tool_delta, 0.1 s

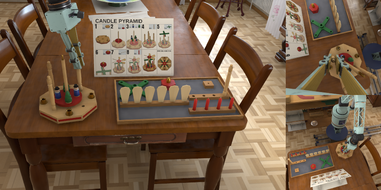R -255 601 1102, 21 98 -5, -26 1 -97, 16. Base. Camera 1544, 2 57 82, 100 -4 0

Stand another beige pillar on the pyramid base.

R498500510500500500492
